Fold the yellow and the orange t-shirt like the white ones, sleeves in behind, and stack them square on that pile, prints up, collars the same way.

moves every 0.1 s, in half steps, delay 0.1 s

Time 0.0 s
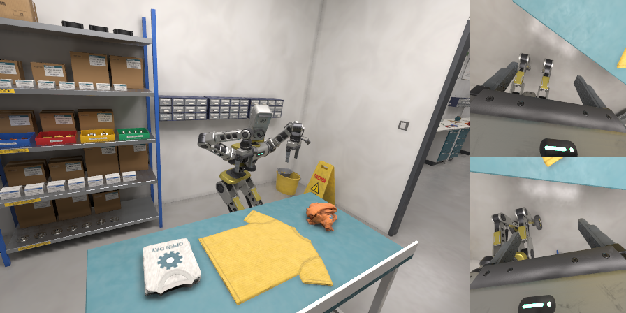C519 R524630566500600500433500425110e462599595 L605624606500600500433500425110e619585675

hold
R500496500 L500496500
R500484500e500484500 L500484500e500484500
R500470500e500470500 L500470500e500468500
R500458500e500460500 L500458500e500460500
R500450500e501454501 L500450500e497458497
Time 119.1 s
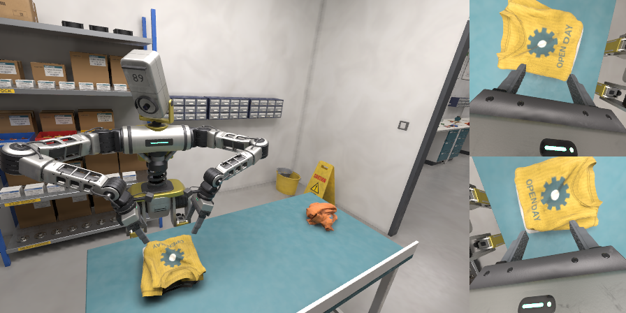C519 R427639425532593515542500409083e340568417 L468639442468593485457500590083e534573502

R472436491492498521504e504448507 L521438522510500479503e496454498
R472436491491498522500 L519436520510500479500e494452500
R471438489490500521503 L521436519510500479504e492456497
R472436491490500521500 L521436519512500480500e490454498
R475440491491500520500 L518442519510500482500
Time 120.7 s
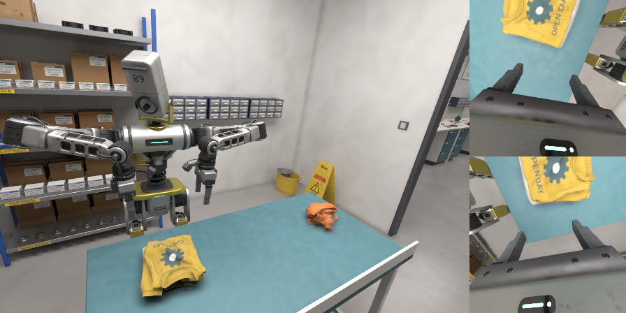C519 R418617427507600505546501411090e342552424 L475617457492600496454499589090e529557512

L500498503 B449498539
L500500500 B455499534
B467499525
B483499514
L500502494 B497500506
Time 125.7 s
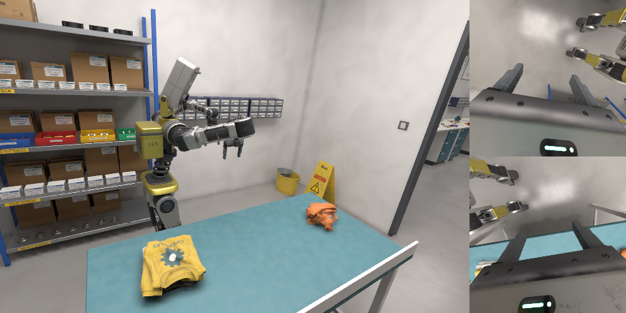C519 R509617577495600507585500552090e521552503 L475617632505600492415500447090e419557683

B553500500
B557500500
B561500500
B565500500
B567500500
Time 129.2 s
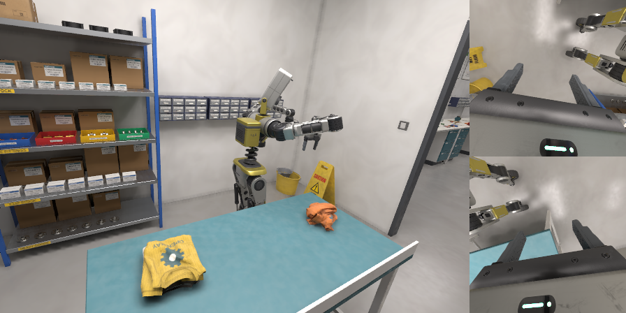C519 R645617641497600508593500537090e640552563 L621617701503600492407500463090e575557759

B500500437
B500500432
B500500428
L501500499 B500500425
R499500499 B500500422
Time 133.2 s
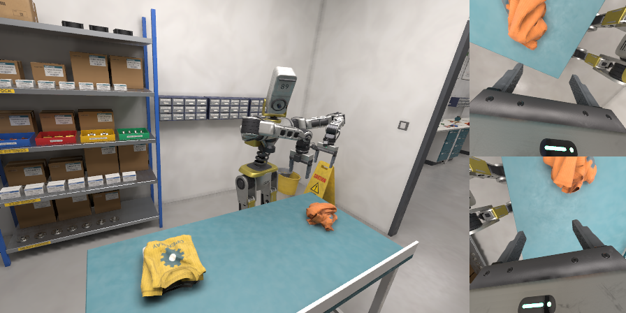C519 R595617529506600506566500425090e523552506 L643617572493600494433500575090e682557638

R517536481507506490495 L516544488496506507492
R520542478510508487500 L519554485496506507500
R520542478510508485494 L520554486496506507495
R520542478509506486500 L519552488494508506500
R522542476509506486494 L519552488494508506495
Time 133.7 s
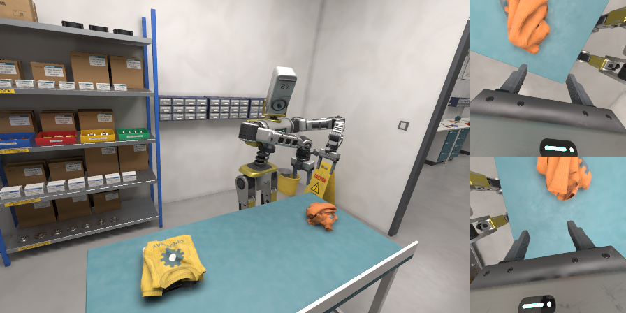C519 R599625525516598513562500422073e520559505 L647628569488599492437499578075e684564639

R522540476510508485500 L520552486496506507500e503524500
R522540476510508485495 L519552485494506508495
R520542478509506486500e497524497 L517552486493508507500
R522542479509506486494 L520554486494506506495
R523540478509508486500 L520554486494506506500
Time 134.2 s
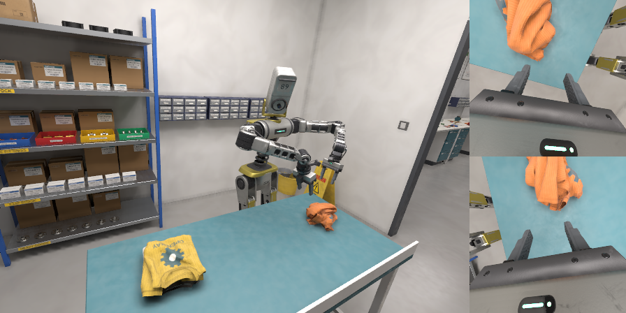C519 R606638518531593521557499418057e519569503 L653644565480597487444499583060e685574639

R522542476509508486494 L517552486496506507495
R520542478510508485500 L517552486496508507500
R520542478510508485495 L519552485494508506495
R520540478509506486500 L519552485494506506500
R520538481509506486500 L516548488496506507500
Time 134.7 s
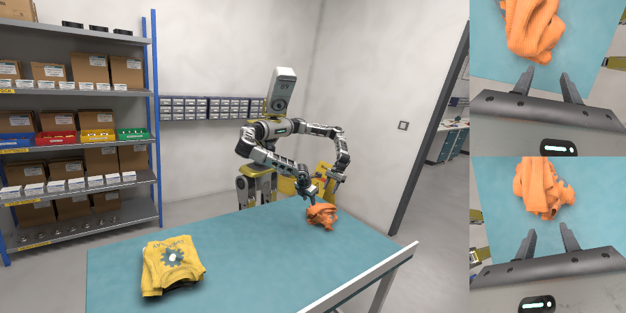C519 R612650512545585526551500414045e519579503 L658658561473595485449500586050e684584637

R513524488 L510530493e497514494
L504510499e499502496
Le500496500
L500500500
hold
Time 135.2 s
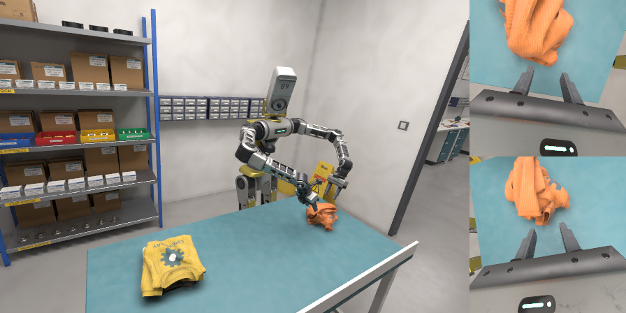C519 R614654509550582528549500413045e520582503 L660664560470594484451500587050e684586636

R503502500501500499500 L499502499
R510510504504500490500 L496514498
R518522507509500483497 L493528498500500500503
R520528509512500480500 L490534498
R524526510512500480500 L492536497500500500503
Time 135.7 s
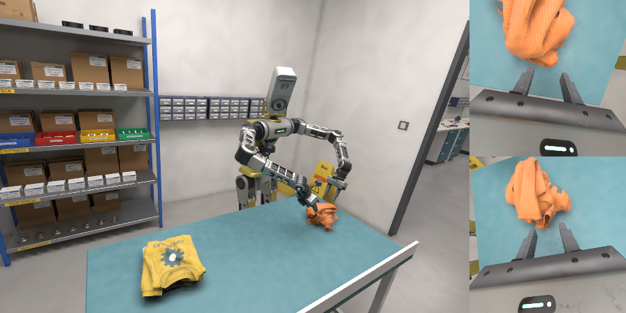C519 R617657510557576532549500413042e520589504 L659668560470594484451500587053e683588634

R522526509512500480500 L492536497
R522526509510500482500 L490534498
R520522509505502487500 L493528498
R517516509 L494520497
R514514509500500500500 L494518497
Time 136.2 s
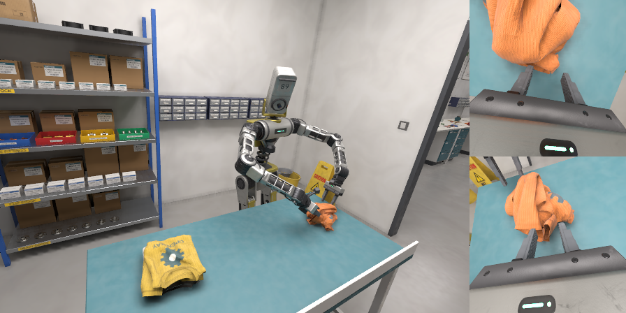C519 R622664513567564537548500412042e521599506 L657677559470594484451500587054e681593632

R514514509e518502499 L494518497
R514514509 L494518497e497502491
R517514509 L494518497
R515514507 L496518496
R514512506 L494518497
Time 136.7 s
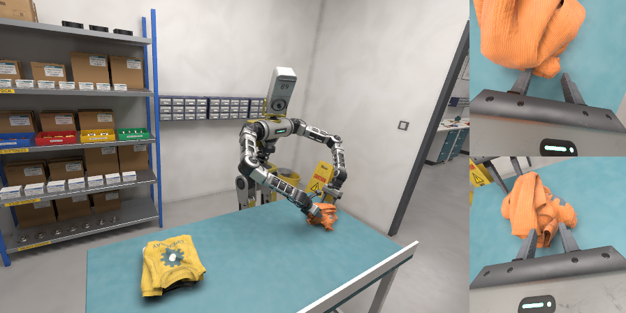C519 R627668516567564537549500413042e526601507 L655682558470594484451500587054e680595629

R508508506 L496510498
hold
hold
R500500500500500500495 L500500500500500500494
hold
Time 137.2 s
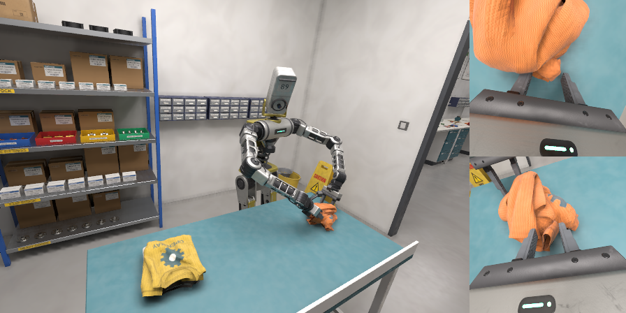C519 R628669516567564537549500413042e527602507 L654683558470594484451500587054e680596629

L501500499
hold
hold
R500500500500500500494 L500500500500500500490
L500500500500500500490
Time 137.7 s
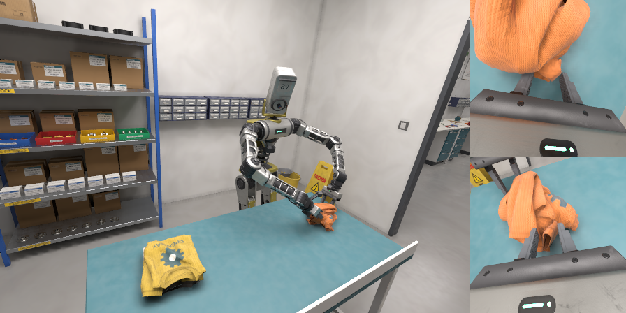C519 R628669516567564537549500413032e527602507 L655683558470594484451500587039e680596629

L500500500500500500504
hold
R500500500500500500495 L501500499500500500490
L501500499500500500490
hold
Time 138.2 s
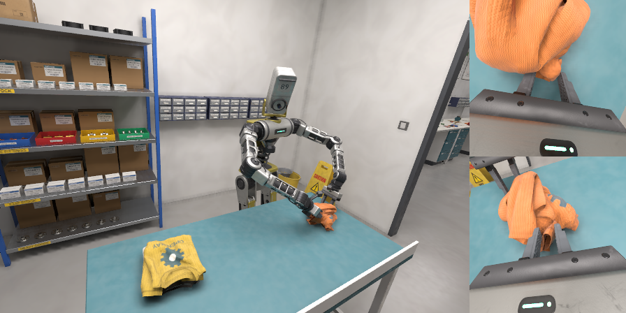C519 R628669516567564537549500413026e527602507 L655683557470594484451500587033e680596629

L499500499500500500504
hold
L500500500
R500500500500500500495 L501500501500500500490
L500500500500500500490
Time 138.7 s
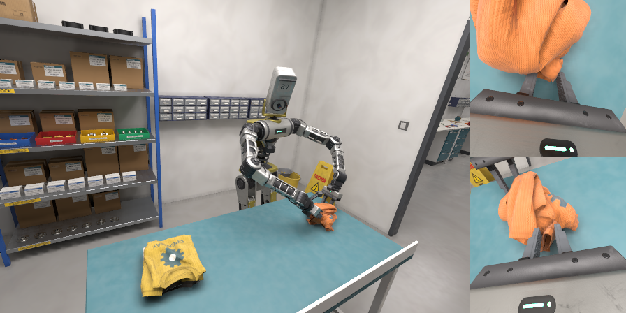C519 R628669516567564537549500413026e527602507 L655683557470594484451500587036e680596629

hold
L501500499500500500504
R500500500500500500490 L501500499500500500497
R500500500500500500490
R500500500500500500505
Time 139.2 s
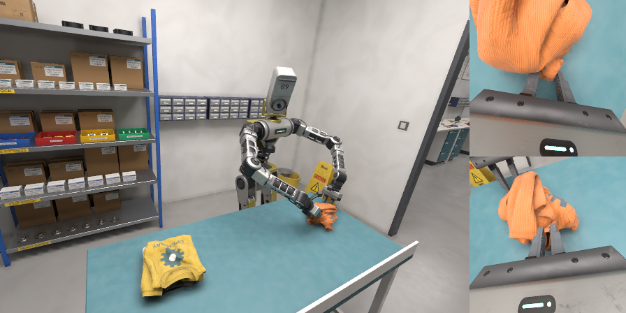C519 R628669516567564537549500413011e527602507 L655683557470594484451500587024e680596628

hold
hold
hold
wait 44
R500500500500500500492 L500500500500500500492
R500500500500500500492
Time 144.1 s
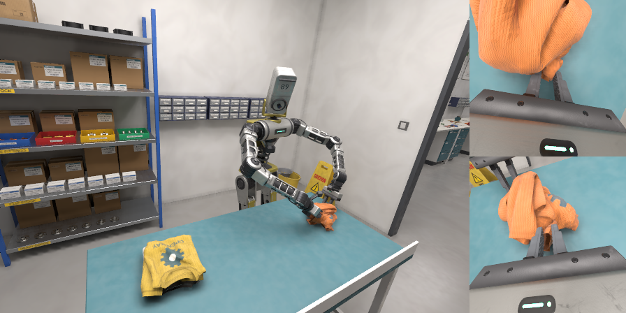C519 R628669516567564537549500413014e527602507 L655683557470594484451500587023e680596628

R500500500500500500504 L501500499
L501500499500500500503
hold
R500500500500500500496 L500500500500500500491
L500500500500500500491
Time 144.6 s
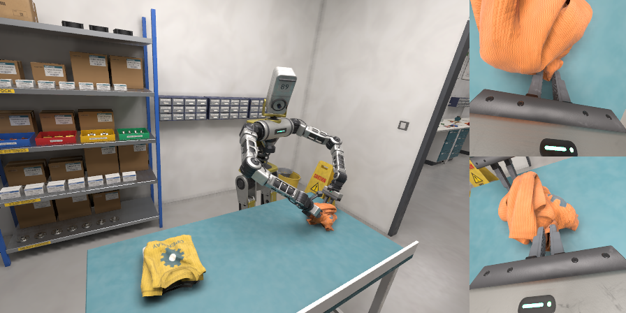C519 R628669516567564537549500413004e527602507 L655683557470594484451500587017e679596628

hold
R500500500500500500505 L500500500500500500503
R500500500500500500495 L500500500500500500497
L501500499500500500494
hold
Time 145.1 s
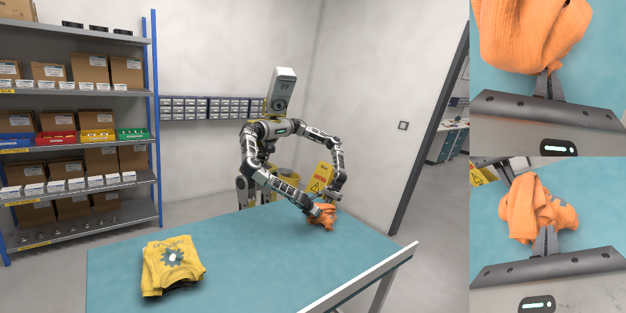C519 R628669516567564537549500413002e527602507 L655683557470594484451500587005e679596628

L499502499500500500503
L499502499500500500495
hold
hold
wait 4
R490488493500500503500 L514482500499500501500
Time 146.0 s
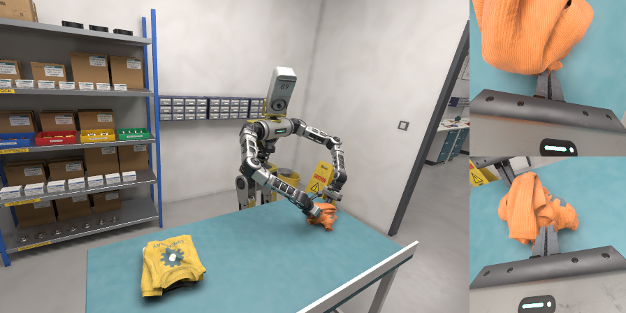C519 R628669516567564537549500413002e527602507 L655683557470594484451500587004e679596628

R479478487497500506500 L530466502
R475472485496500507500 L534458501497500503500
R475472485496500507500 L532458502
R475472482497500506500 L532458502500500503500
R475472485498500507500 L531458501498500504500
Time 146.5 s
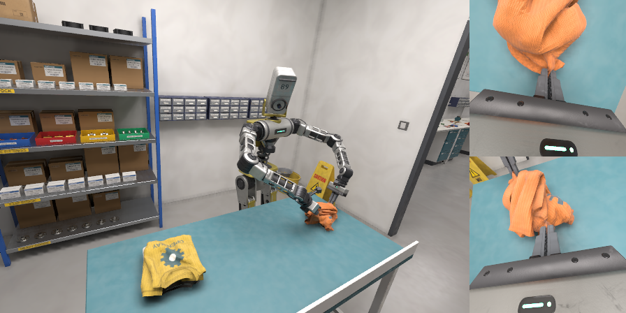C519 R623663513564569535548500413002e523596505 L663674557469593482451500587003e681593632

R469462485496498507500e478460494 L518450499497498503500e508474514
R464450485491496505500 L509440497494496500500e510468516
R462446486491496505500 L502438496494496500500e508470517
R461446488491494505500 L502438496494496500500e507474519
R462446486491494505500 L502436496494496500500e507472519
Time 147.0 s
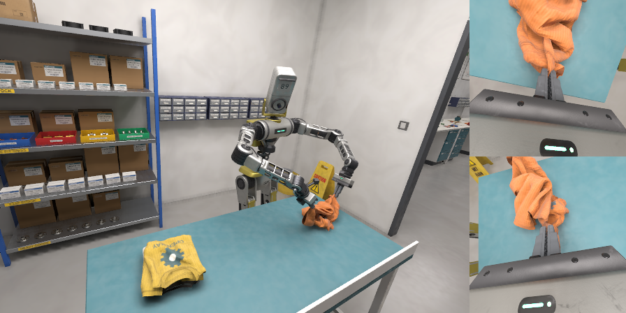C519 R612649508558575532551496414002e513583504 L666657556468592477448503586003e684585638

R462446486491496505500 L503436497494496500500e505474517
R462446486493496507500 L502436496496496501500e504474513
R461446485491496505500 L503438494496496501500
R462446486491496505500 L502438496494496500500
R463444488491496505500 L502436496494496500500
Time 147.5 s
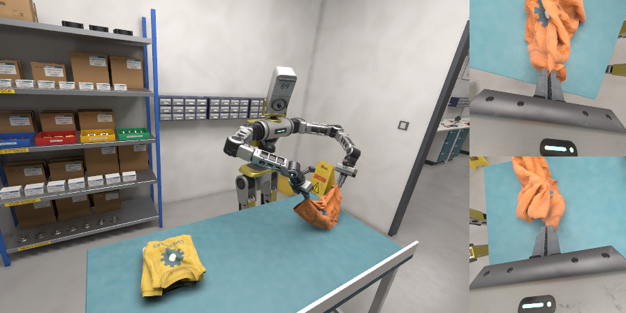C519 R601634504553580527555492417002e503576506 L667640555469591471445508583003e685578642

R469444494491496503500 L496438501494496497500
R475446497492498500500 L491438503493498496500
R479444498492500500500 L489438505493498496500e500470517
R480444500490500501500 L487438504493498496500
R480444500489498500500e480482511 L487438504493498496500
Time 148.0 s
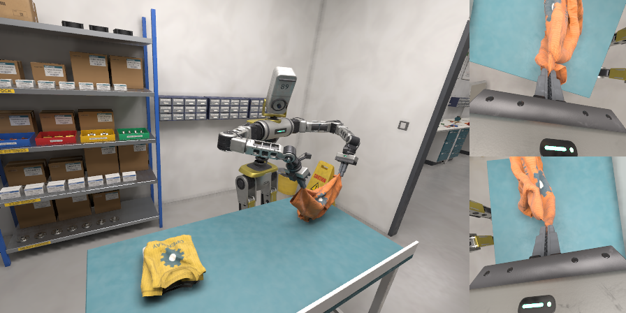C519 R594619503552583520556485418002e496572509 L665622556473590465443515581003e685570647

R480444500489498500500e480482511 L487438504493498496500
R479444501492500500500e479484512 L489438505493498496500
R477444500492500500500 L489438505493498496500
R479444498489498500500 L487438504493500496500
R480444500489498500500 L487438504493500496500
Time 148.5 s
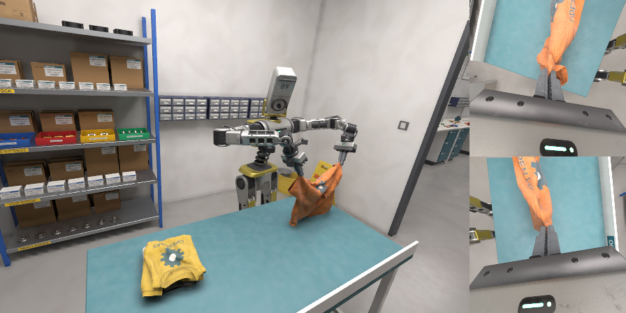C519 R588603503552585512557477421002e490568513 L661605557478588459443523579003e685564651

R480442500490500498500 L487438504493498496500
R480442500490500498500 L487438504493498496500
R479444498492500500500 L487438504493498496500e494474506
R479444498490500501500 L489438505493498493500e493470507
R479444501489498500500 L487438504492498494500e493472504
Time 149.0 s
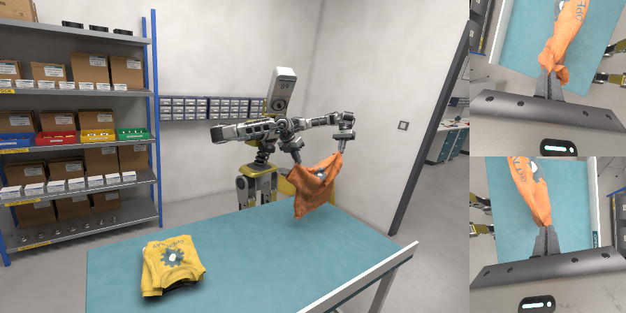C519 R583589503552585505556470423002e488566514 L658590558482587453443530577003e684559652

R482448501490498498500 L489442503493498496500
R489468500 L494464503
R496490498
hold
hold
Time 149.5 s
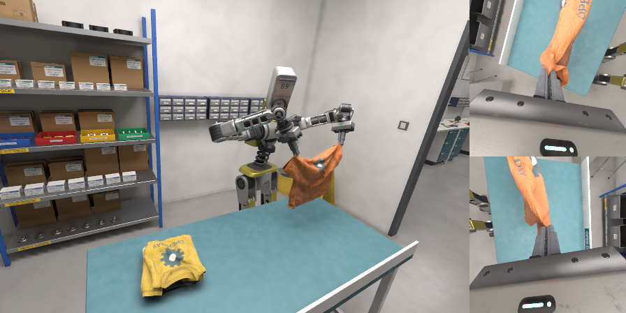C519 R580580503553585501557466425002e487564515 L656580559485585450443534575003e682555653

hold
hold
hold
hold
hold
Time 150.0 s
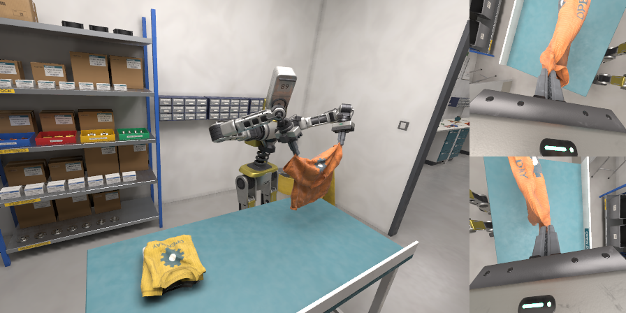C519 R580580503553585501557466425002e487564515 L656580559485585450443534575003e682555653

hold
hold
hold
hold
hold
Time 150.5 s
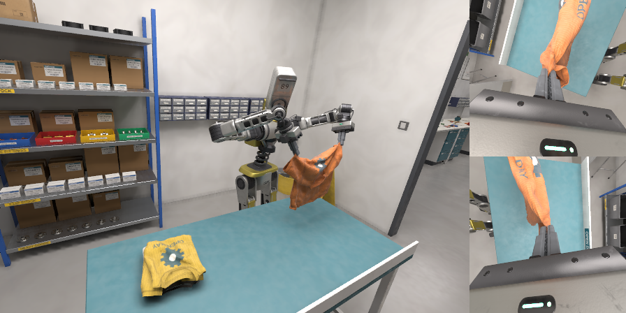C519 R580580503553585501557466425002e487564515 L656580559485585450443534575003e682555653

hold
hold
hold
hold
hold
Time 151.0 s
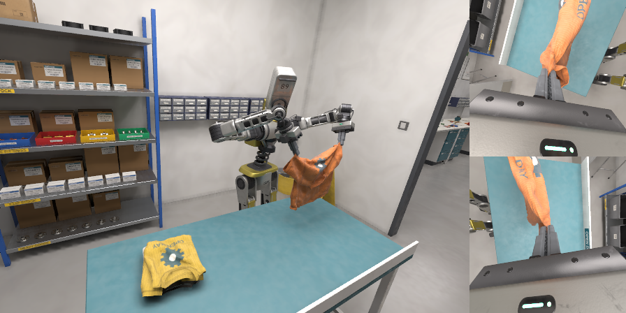C519 R580580503553585501557466425002e487564515 L656580559485585450443534575003e682555653

hold
hold
B501500495
B505500481
L499500499 B511500463
B515499449
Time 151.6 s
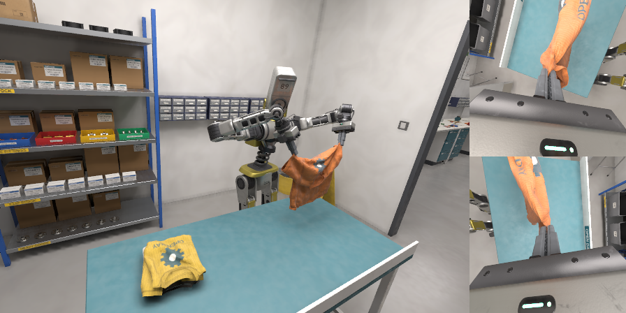C519 R574580501553585498552466422002e482564518 L654580552482585451447534578003e685555644

R497502497500502500500 L499500496 B516499445
B515499451
B511500465
B505500484
R504498502 L503500503
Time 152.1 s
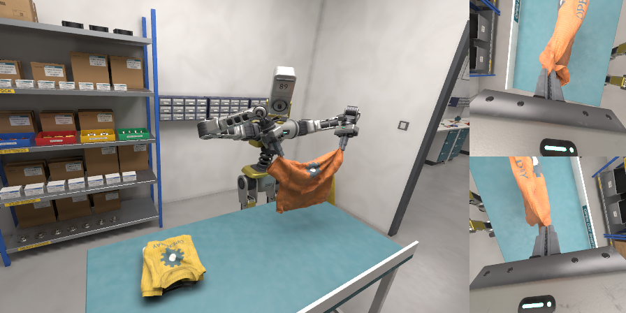C519 R559580494552585490539466415002e471564526 L646580533475585454460534585003e691555619

hold
hold
hold
hold
hold
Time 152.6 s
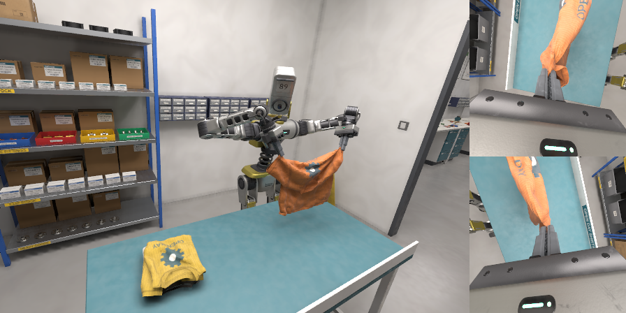C519 R560580494552585490540466415002e471564526 L646580534475585454459534585003e691555620

hold
hold
hold
hold
hold
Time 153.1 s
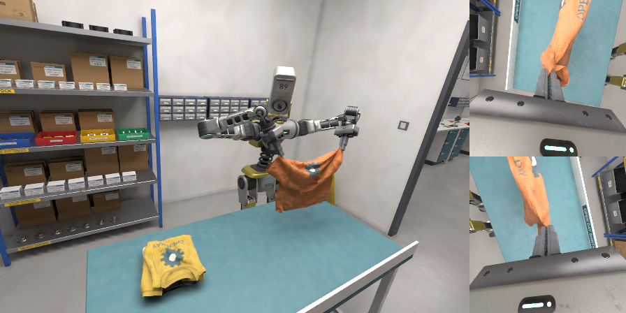C519 R560580495552585490540466415002e471564526 L646580534475585454459534585003e691555620

R514502492497498500500 L514502503497498497500
R529504484493496501500 L525504506496494493500
R534504481490496501500 L532504508496492493500
R534504481489496500500 L532504508496492493500
R532504481492496500500 L530504508495494491500
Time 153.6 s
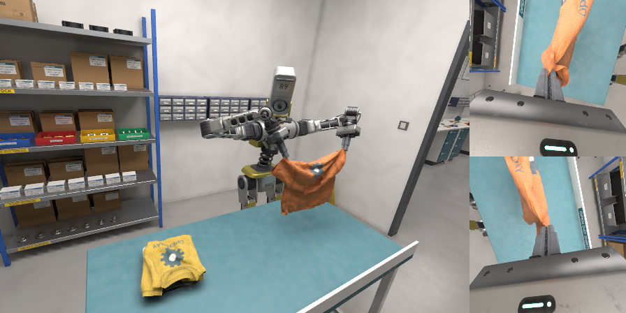C519 R566581491551585487542462418002e475563523 L652581535481585451457538582003e692556623

R532504478492496500500 L531504504493494493500
R529506470493498498500 L530506485494496494500
R526508461493500498500 L526508467496498496500
R522510454493502498500 L525508457496498496500
R522510454493502496500 L526510455493498496500
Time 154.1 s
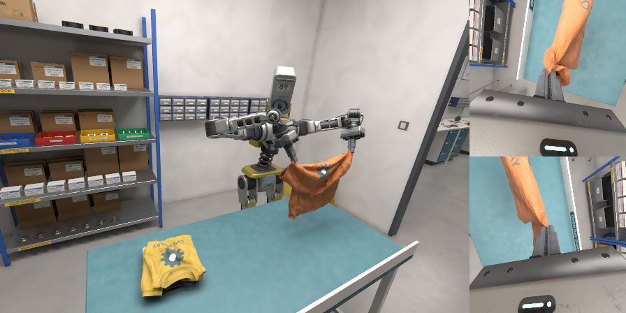C519 R574583482552583481543455422002e482561517 L660583530488583446457545578003e692558624

R522508457493500496500e520494489 L526510455493500496500e498498480
R522508457493500498500 L525508457493500496500
R522506454493500498500 L525506457493500496500
R522508454493502496500 L526508458494500497500
R524508455493502496500 L526508458494498497500
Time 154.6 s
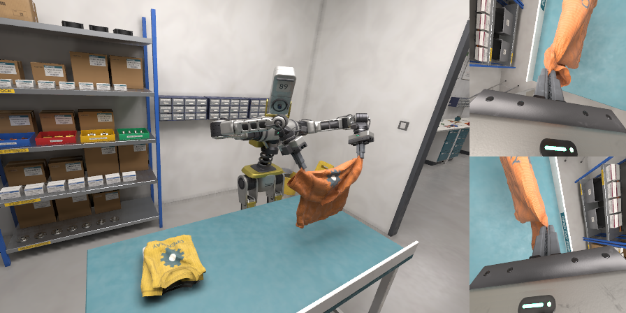C519 R580585470554581477542450424002e487560514 L667585519491581442458550576003e692558619

R522508457493500498500 L526508458494498494500
R522508457493500498500 L525508457494500494500
R522508454493502496500 L525508457493500496500
R522508454493502496500 L525508457493498496500
R522508457493500498500e529498489 L526508458493498496500e492500474
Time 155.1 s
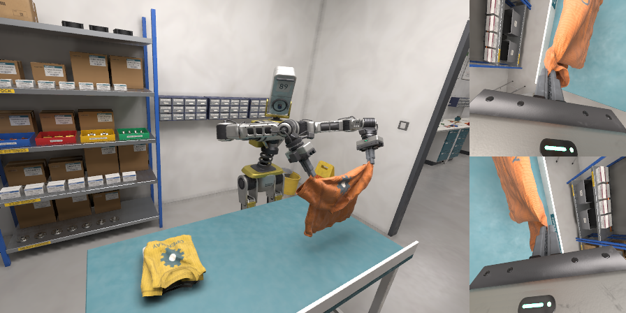C519 R587588457556577471540444427002e496562510 L674588506495578437460556572003e690560610

R522508457493500498500e531496489 L526508458494500497500
R524508455493502498500 L526508458494500497500
R524510455494502497500 L526510458494498494500
R521510458494500497500 L526508458494498494500
R516508465494500497500 L519508468494500497500
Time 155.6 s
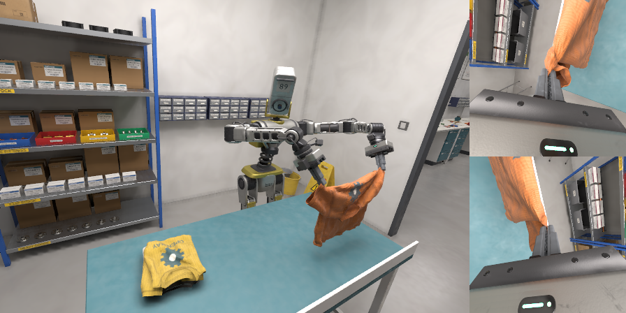C519 R593590446557575468539440430002e504562507 L681590495498575434461560570003e688561603

R512510475 L513510476
R509510480496500498500 L512510480
R510510482 L510510482499500499500
R509512480499502499500 L512510480497500497500
R512510480497502497500 L512512480496500498500
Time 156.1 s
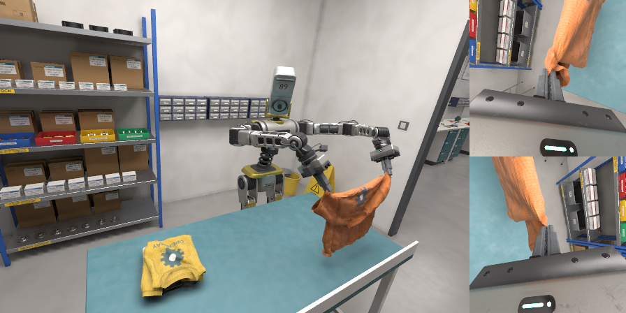C519 R596593439559573465538437432002e510564505 L685593489499573432462563568003e685564598

R510510479496500498500 L512512480
R507512482 L512512483499498499500
R506518492 L506518492499500499500
R500524500 L499524501e504504504
R497528506 L497526506
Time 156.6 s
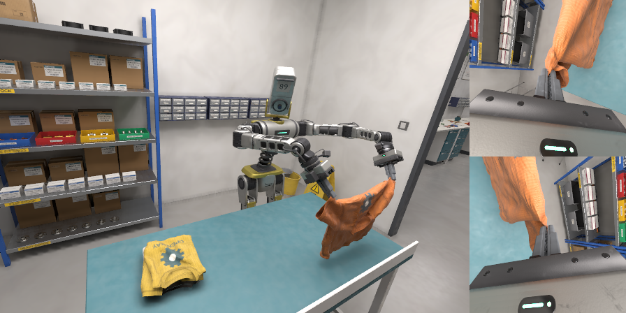C519 R598598435559572464537436433002e514567504 L687598485499572431463564567003e684566595

R494528508 L496526507
R490530515 L491530517
R487530524503500500500e472502505 L488530525501500501500
R484528529 L485530531503500503500
R482528531503500503500 L482530531504500502500
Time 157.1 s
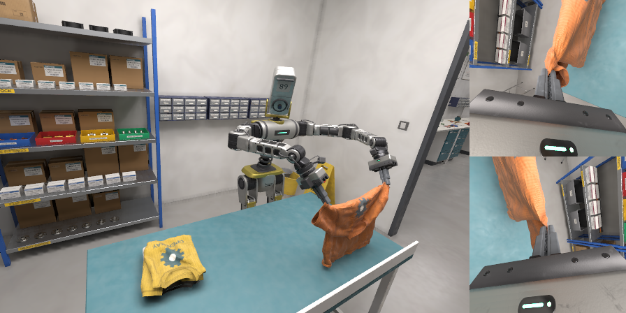C519 R595606440559573464537437432002e507569505 L684606490499573431462563568003e687569600

R482530531 L482530531
R482532531504500502500 L484530529501500501500
R482536534504500502500 L482534534503500503500e511502526
R481540535504500502500 L479540536506500503500
R479542536506498503500 L478542538506500503500
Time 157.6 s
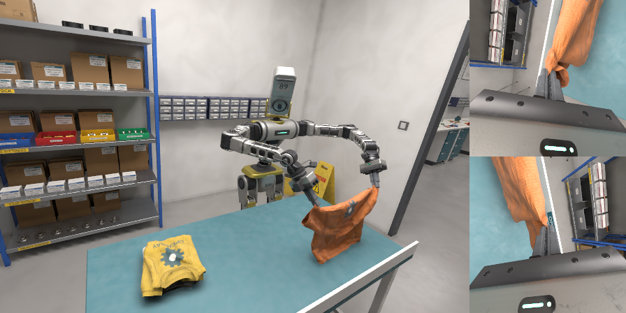C519 R590615449557575467538440430002e499572507 L679615499498575434461560570003e690571607

R478544538506498503500 L481544538506500503500
R478544538506500503500 L479544536506500503500
R478542538506500503500 L478542538506500503500
R478542538506500503500 L478542538506500503500
R481542538506500503500e477506511 L479544536506500503500
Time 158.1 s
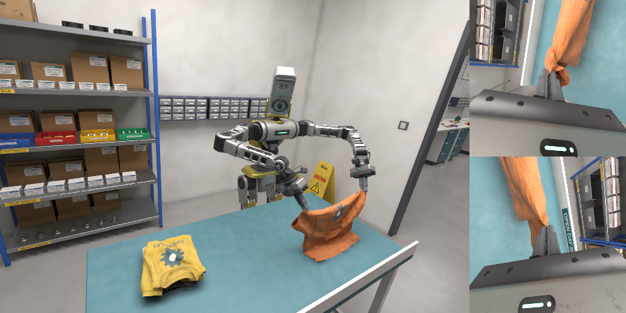C519 R584627460555578471540444427002e491575510 L673627509496578438460556573003e693574613

R481542538506500503500e481502509 L481542538506500503500
R479542536506500503500 L479542539506500503500
R478544538506500503500 L479544539506500503500
R478544538506500503500 L478544538506500503500
R478542538506500503500 L479542536506500503500
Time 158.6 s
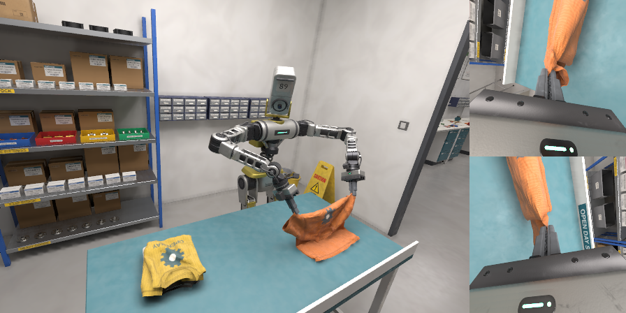C519 R578639470553581475542449424002e486577513 L668639520494581442458551575003e694578618

R479542536504500504500 L479542536506500503500
R479544536504500504500 L479542536506500503500
R479544539506500503500 L479544539506500503500
R478542538506500503500 L478544538506500503500
R479542536506500503500 L479542536504500504500e501510513
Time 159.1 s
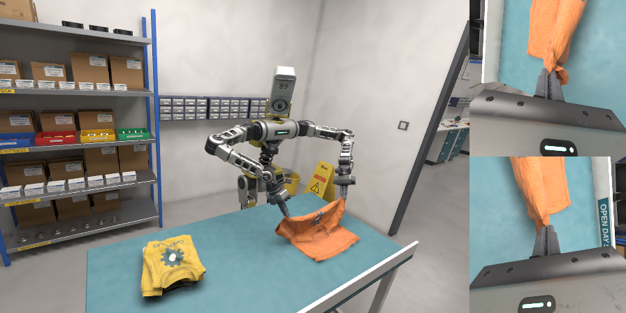C519 R573650479551583478543454422002e482580516 L662650529492583446457546577003e694582622

R481544538506500503500 L481542538506500503500
R479542536506500503500 L479540536506502503500
R479538536506500503500 L479540536506500503500
R481536535506500503500e496502504 L481536535506500503500
R481534532506500503500 L484534532506500503500
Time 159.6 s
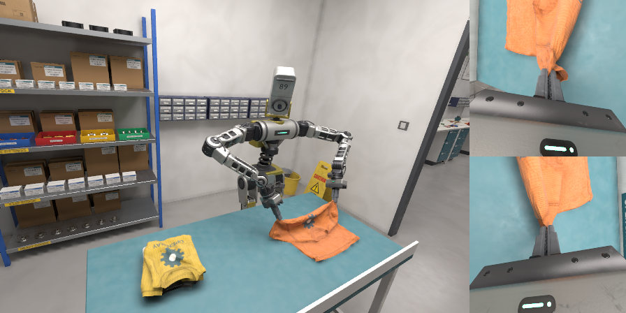C519 R567662490548586483544459420002e479583518 L656662540489586450456541580003e694586626

R482532531506500503500 L482534531506500503500
R481534532506500503500 L481534532506500503500
R482534534506500503500 L481534532506500503500
R484534532506500503500 L484534532506500503500
R484532529504500504500 L484532529506500503500
